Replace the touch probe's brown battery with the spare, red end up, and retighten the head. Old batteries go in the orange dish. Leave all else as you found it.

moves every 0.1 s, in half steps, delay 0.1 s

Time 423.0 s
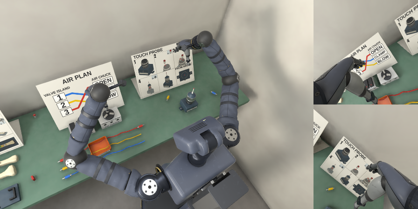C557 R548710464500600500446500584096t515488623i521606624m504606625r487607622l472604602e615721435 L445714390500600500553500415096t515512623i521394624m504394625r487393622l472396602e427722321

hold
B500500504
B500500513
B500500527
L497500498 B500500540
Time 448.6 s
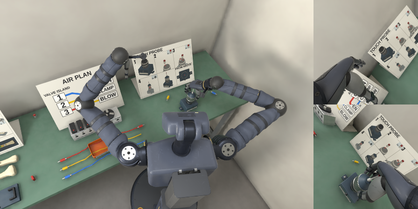C557 R569764438500600500424500565057t516512625i521584626m504584626r487578622l472580609e660714386 L471714441500600500510500401096t515512623i521394624m504394625r487393622l472396602e424722388

R500500500500528500500l500503500
R498498499500552500500
R498498499500570500500
R498500499500584500500e462470534
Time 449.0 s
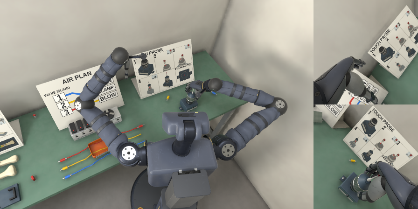C557 R569764438500600500441500581057t515511625i521583626m504583626r487583622l472585609e658711387 L471714441500600500510500401096t515512623i521394624m504394625r487393622l472396602e424722388

R498500499500598500500
R499500502500604500500
R499500502498604499500
R497500500498604499500e395442547
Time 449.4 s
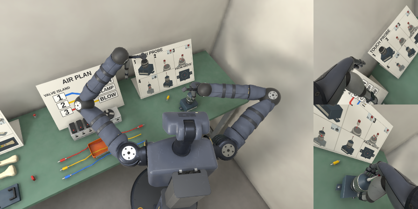C557 R569764438499600500508500600057t515511625i521583626m504583626r487583622l472585609e646702396 L471714441500600500510500401096t515512623i521394624m504394625r487393622l472396602e424722388

R498500499500606497500
R498500499500606497500e402468534
R498500499498604499500e414480528
R500500500498604499500e424484521
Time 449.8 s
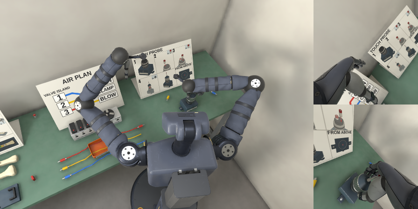C557 R569764438499600501577500563057t515511625i521582626m504583626r487583622l472585609e625693405 L471714441500600500510500401096t515512623i521394624m504394625r487393622l472396602e424722388

R500500500498606499500
R499500502500606500500
R500502503499604502500e471512516
R502500501499602502500
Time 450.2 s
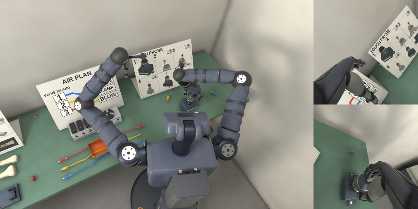C557 R569764438500600501599500487057t515511625i521582626m504583626r487583622l472585609e612692410 L471714441500600500510500401096t515512623i521394624m504394625r487393622l472396602e424722388

R501500498500602500500
R500500500500582500500
R502500501500548500500t500501500m500499500r500499500l500498500
R502500501500514500500t500509500i500491500m500490500r500491500l500494500
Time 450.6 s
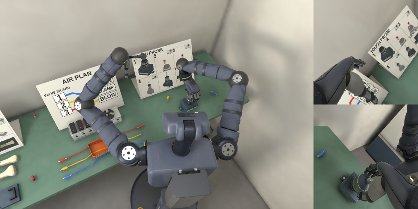C557 R569764438500600500565500424057t515511625i521582626m504583626r487583622l472585609e610695412 L471714441500600500510500401096t515512623i521394624m504394625r487393622l472396602e424722388

R500500500500490500500t500503500i500498500m500499500r500494500
R498500499500458500500t501510499i500495499m501498499r500496500l500496500e491490496
R498500499500422500500t501518497i499492499m501496498
R498498499500400500500t500522495i499489498m501494498
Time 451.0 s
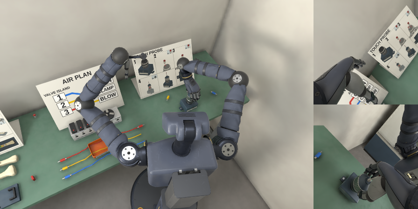C557 R569764438500600500570500429051t516514625i521580626m504580626r487577622l472579609e610695412 L471714441500600500510500401096t515512623i521394624m504394625r487393622l472396602e424722388

R500498497500396500500t499521496e512484487
R501498496500396500500t499522495i500485498m500490498r500497500l501497500
R502498497500394500500t499522496
R501498498500394500500m500491499e552490477
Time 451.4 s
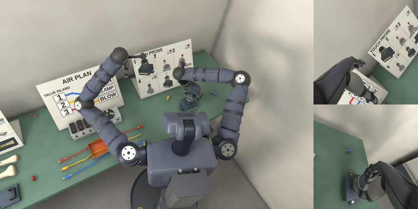C557 R569764438500600500600500498049t516516624i521580625m504580625r487576622l472577609e612692409 L471714441500600500510500401096t515512623i521394624m504394625r487393622l472396602e424722388

R501498498500396500500
R502498497500396500500
R502498497500396500500e590518463
R502498497502394501500
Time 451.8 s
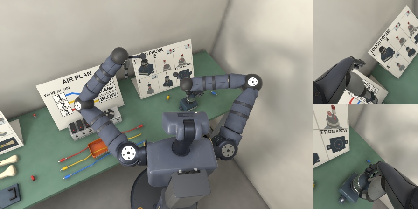C557 R569764438500600500571500571049t516516624i522579625m504580625r487574622l473575609e626692404 L471714441500600500510500401096t515512623i521394624m504394625r487393622l472396602e424722388

R504498498502394501500e604544451
R503498500499396502500
R503498500500398500500
R503498500502404501500
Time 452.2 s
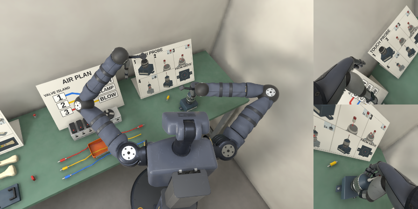C557 R569764437500600499499501600049t516516624i522579625m504580626r487574622l473575609e647701394 L471714441500600500510500401096t515512623i521394624m504394625r487393622l472396602e424722388

R503498500500410503500e552548461
R503498500500420503500
R502498501500442503500
R502498501499466502500t499517497i499490499m500493499
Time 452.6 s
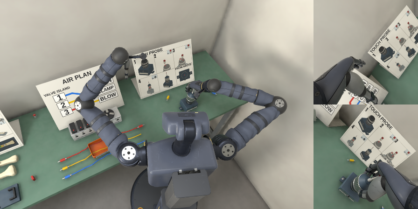C557 R569764437500600500436500577048t516516624i522579625m504580626r487574622l473575609e659712387 L471714441500600500510500401096t515512623i521394624m504394625r487393622l472396602e424722388

R502498501500484500500t500506500i500497500m500498500
Rt500499500i500501500m500501500r500501500l500501500
Rt500498500i500502500m500502500r500503500l500503500
Rt500497500i500503500m500503500r500504500l500504500
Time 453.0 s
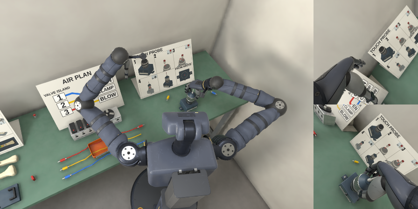C557 R569764437500600500424500565051t516515625i522581626m504580626r487574622l473575609e660714386 L471714441500600500510500401096t515512623i521394624m504394625r487393622l472396602e424722388

Ri500503500m500503500r500504500l500504500
R500500500m500501500l500502500
R500500500500502500500t499498500i500499500r500506500l500506500
R500500500500510500500r500505500l500504500
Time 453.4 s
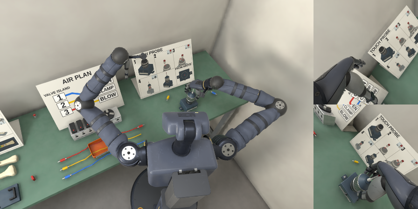C557 R569764438500600500424500565057t516512625i522584626m504584626r487578622l473580609e660714386 L471714441500600500510500401096t515512623i521394624m504394625r487393622l472396602e424722388

R500500500500522500500t499499500l500503500
R498500499500546500500t499500500l500501500
R500500497500568500500
R500502497500582500500
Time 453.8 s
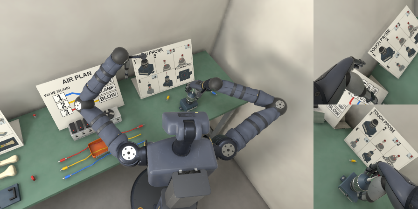C557 R569764438500600500439500579057t515511625i522583626m504583626r487583622l473585609e659712387 L471714441500600500510500401096t515512623i521394624m504394625r487393622l472396602e424722388

R497500500500596500500i499500500
R497500500500604500500
R497500500500604500500
R497500500498604499500e397448551
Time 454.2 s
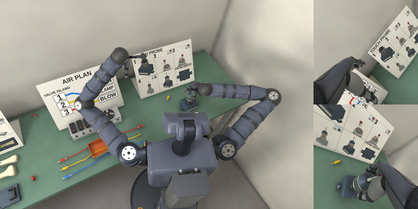C557 R569764437499600500504500600057t515511625i521583626m504583626r487583622l473585609e647702395 L471714441500600500510500401096t515512623i521394624m504394625r487393622l472396602e424722388

R499500502498604499500e394450541
R500500500500606497500
R498500499498606499500
R498502499498604499500e423486523
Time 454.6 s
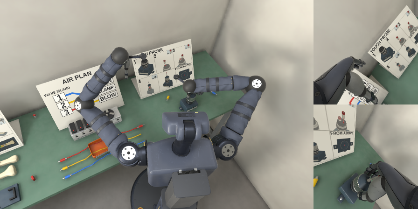C557 R569764438499600501575500566057t515511625i521583626m504583626r487583622l473585609e626693405 L471714441500600500510500401096t515512623i521394624m504394625r487393622l472396602e424722388

R500502500498604499500
R500498500498604499500e452502517
R500500500499604502500
R500500500499604502500
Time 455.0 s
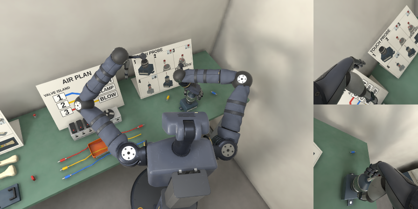C557 R569764438500600500600500492057t515511625i521583626m504583626r487583622l473585609e612692409 L471714441500600500510500401096t515512623i521394624m504394625r487393622l472396602e424722388

R502502501500604500500e494514511
R502500501500588500500
R500500500500554500500
R500500500500520500500t500507500i500493500m500492500r500493500l500494500
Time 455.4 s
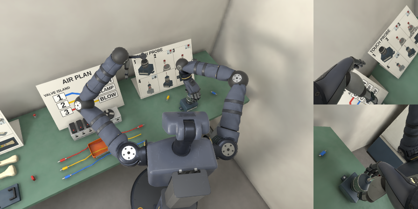C557 R569764438500600500566500425057t515511625i521583626m504583626r487583622l473585609e610695412 L471714442500600500510500401096t515512623i521394624m504394625r487393622l472396602e424722388

R500500500500496500500t500501500i500499500m500499500r500494500
R500500500500466500500t500508499i500496500m500498499
R500500500500428500500t501515497i500492499m501498498e492488494
R498500499500404500500t501522496i500488499m501495499
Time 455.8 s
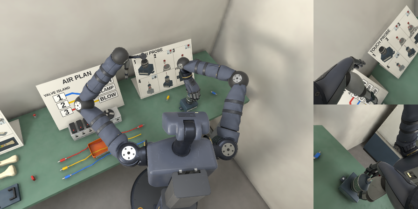C557 R569764438500600500568500427052t515514625i521581626m503580626r487577622l473579609e610695412 L471714441500600500510500401096t515512623i521394624m504394625r487393622l472396602e424722388

R500498497500396500500t501520496
R501498498500396500500t500522496i500485498m500491499r500496500l500496500e523484482
R501498498500396500500
R501498498500396500500
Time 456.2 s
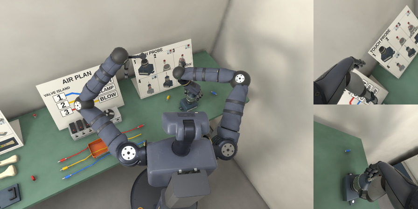C557 R569764438500600500600500495049t516516624i521580626m504580625r487576622l473578609e612692409 L471714441500600500510500401096t515512623i521394624m504394625r487393622l472396602e424722388

R501498498500396500500e562496474
R501498498500396500500
R501498498500396500500
R501498498499396502500e596528459
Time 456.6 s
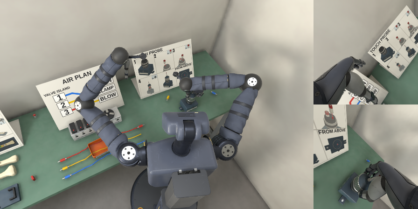C557 R569764438500600500573500568049t515516624i522580626m503579625r487573622l472575609e625692404 L471714441500600500510500401096t515512623i521394624m504394625r487393622l472396602e424722388

R503498500499396502500
R501498498502398501500
R501500498502400501500e588558449
R503500500499404502500
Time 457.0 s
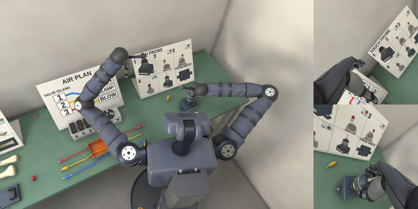C557 R569764437500600500502500600048t515516624i522580626m503579626r487573622l472575609e647701395 L471714441500600500510500401096t515512623i521394624m504394625r487393622l472396602e424722388

R502498501499410502500
R502500501499416502500
R502498501499438502500
R500498500499464502500t501519496i499488498m501493498
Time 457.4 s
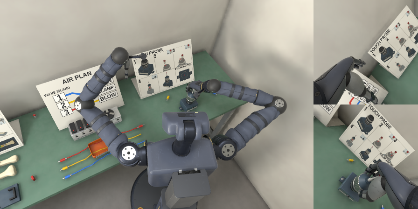C557 R569764437501600500436500577048t515516624i522580626m503579626r487573622l472575609e659712387 L471714441500600500510500401096t515512623i521394624m504394625r487393622l472396602e424722388

R500500500499484502500t500508499i499495499m500497499e502502497
Rt500499500i500501500m500501500r500501500l500501500
R500498500t500498500i500502500m500502500r500502500l500502500
R500498500500500500500t500497500i500503500m500503500r500504500l500504500
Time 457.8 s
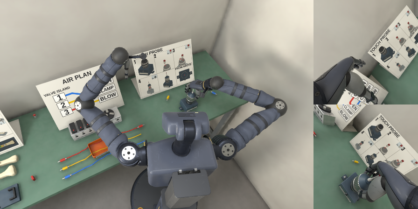C557 R569764437500600500424500565051t516515624i521581625m503580625r487574622l472575609e660714386 L471714441500600500510500401096t515512623i521394624m504394625r487393622l472396602e424722388

R500500500i500503500m500503500r500504500l500504500
Ri500502500m500502500
Rt499498500i500499500m501500500r500506500l500506500
Rm500499500l500504500
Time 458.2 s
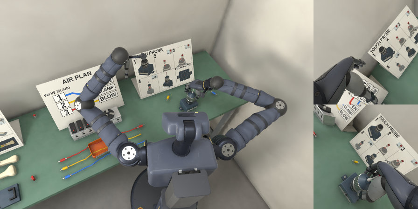C557 R569764438500600500424500565056t516512624i521584625m503583625r487578622l472580609e660714386 L471714441500600500510500401096t515512623i521394624m504394625r487393622l472396602e424722388

Rm500499500l500504500
hold
Rl500501500
R500500500500506500500
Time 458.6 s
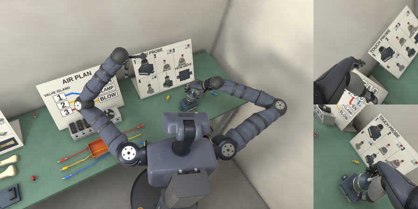C557 R569764438500600500424500565057t515511624i521583625m504583625r487583622l472585609e660714386 L471714441500600500510500401096t515512623i521394624m504394625r487393622l472396602e424722388

R500500500500518500500
R498500499500544500500
R498500499498568499500
R498498499500584500500e466468529
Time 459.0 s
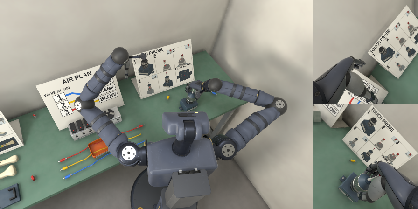C557 R569764437500600500442500582057t515511624i521583625m504583625r487583622l472585609e659712387 L471714441500600500510500401096t515512623i521394624m504394625r487393622l472396602e424722388

R498498499500596500500
R497500500500602500500
R497500500501604498500
R497500500500604497500e396446552
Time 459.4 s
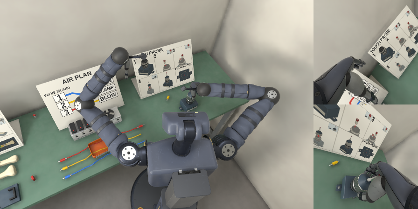C557 R569764437499600500512500599057t515511624i521583625m504583625r487583622l472585609e648703395 L471714441500600500510500401096t515512623i521394624m504394625r487393622l472396602e424722388

R499500502498604499500e396448539
R500500500500606500500
R500498500498606499500e413480533
R500500500498604499500e420482523
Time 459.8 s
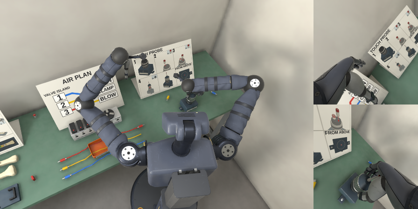C557 R569764438499600501580500560057t515511624i521583625m504583625r487583622l472585609e627693404 L471714441500600500510500401096t515512623i521394624m504394625r487393622l472396602e424722388

R500502500498604499500
R500500500498604499500e451504519
R500500500500604500500
R500500500500604500500
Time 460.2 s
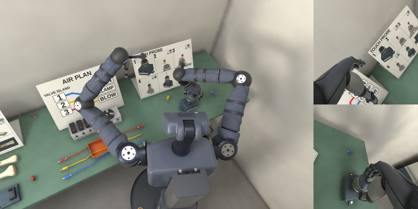C557 R569764438500600500599500484057t515511624i521583625m504583625r487583622l472585609e612692409 L471714441500600500510500401096t515512623i521394624m504394625r487393622l472396602e424722388

R502500501499604502500e492514511
R502500501499590502500
R500500500500558500500
R500500500500524500500t500507500i500493500m500493500r500493500l500493500
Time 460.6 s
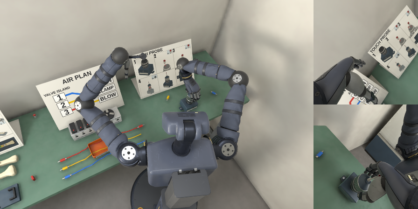C557 R569764438500600500563500423057t515511624i521583625m504583625r487583622l472585609e610695411 L471714441500600500510500401096t515512623i521394624m504394625r487393622l472396602e424722388

R500500500500498500500t500502500i500499500m500499500r500494500l500494500
R500500500500470500500t501508499i500496499m500498499l500495500
R500500500500432500500t501516498i499492499m501497499
R498500499500404500500t501522496i499488499m501495499e497484490
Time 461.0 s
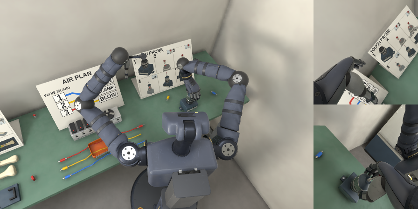C557 R569764438500600500572500430051t516515624i521581625m504580625r487577622l472579609e610695412 L471714441500600500510500401096t515512623i521394624m504394625r487393622l472396602e424722388

R500498497500396500500
R501498498500396500500t500522496i500485498m500492499r500497500l500497500
R501498498500396500500e534486481
R501498498502396501500
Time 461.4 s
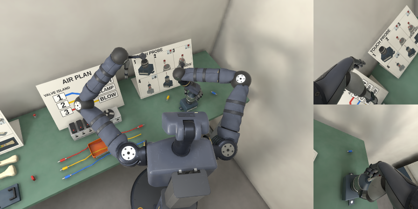C557 R569764438500600500600500503049t515516624i521581625m504580625r487576622l472577609e612693410 L471714441500600500510500401096t515512623i521394624m504394625r487393622l472396602e424722388

R501498498502396501500
R501500498500396500500e573504469
R501500498500396500500
R501498498500398500500
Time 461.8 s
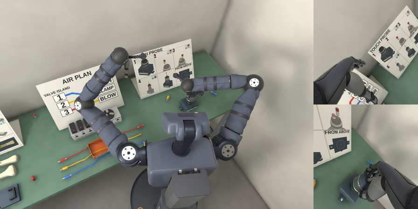C557 R569764438500600500567500574049t515516624i521580625m504579625r487574622l472576609e625692404 L471714441500600500510500401096t515512623i521394624m504394625r487393622l472396602e424722388

R503498500500398500500e601540455
R503500500500396500500
R501500498499398502500
R502500501499404502500e572558454
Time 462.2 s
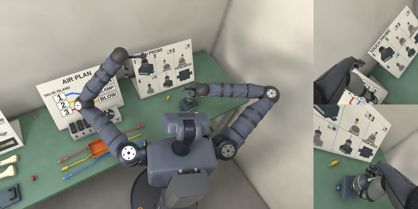C557 R569764437501600500493500600049t515516624i521580625m504579625r487574622l472576609e646701395 L471714441500600500510500401096t515512623i521394624m504394625r487393622l472396602e424722388

R502500501499410502500
R502500501499416502500
R502500501500436503500
R502498501499462502500
